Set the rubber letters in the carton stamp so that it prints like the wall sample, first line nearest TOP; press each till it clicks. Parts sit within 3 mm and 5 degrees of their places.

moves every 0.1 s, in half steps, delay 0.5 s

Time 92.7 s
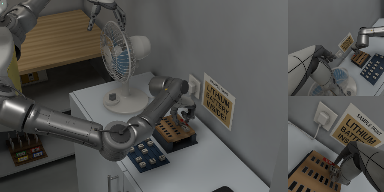C534 R539776617500600501590499543012t515531634i517571635m507547579r489544570e477728527 L465686642500600500401500485104t509510633i525388635m506387635r489387631e422655720

R497522499e494520507
R497522497i500501501
R497520497i500502501
hold
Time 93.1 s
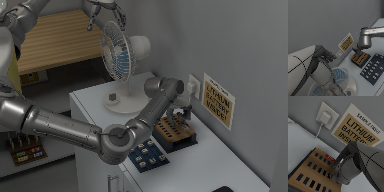C534 R535777616501600500590499543013t515530634i516571635m507547580r489544571e477729524 L465686641500600500401500485104t509510633i525388635m506387635r489387631e422655720

hold
R488500485i500503502
R477484468
R463478441
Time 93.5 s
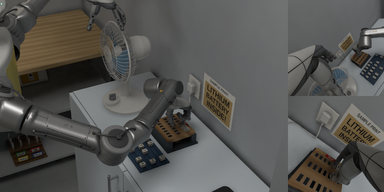C534 R536777616502600501590498543013t515529634i516571635m507547580r489544572e476731524 L465686641500600500401500485104t509510633i525388635m506387635r489387631e422656720

R449480421501498502500i500499499
R441492411i500498499
R441506411e467512412
R444520414e459516415
R445530416499498503500e456514418
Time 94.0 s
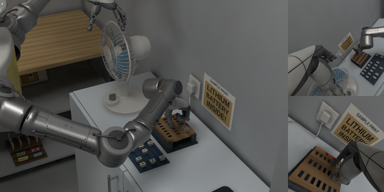C534 R533776612501600500590499543015t515529634i516574637m507547580r489544572e476730517 L466686642499600500401499485104t509510633i525388635m506387635r489387631e422656720

R449536423e455514427
R456540433
R470538456
R482534475
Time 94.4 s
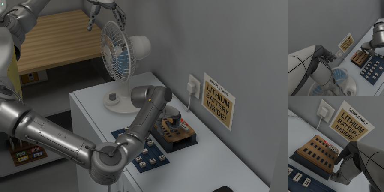C534 R521775593501600501590499544014t515529634i517572636m507547580r489544572e468732496 L465686641500600500401500485104t509510633i525388635m506387635r489387631e422656720

R492520490
hold
R498500501
hold
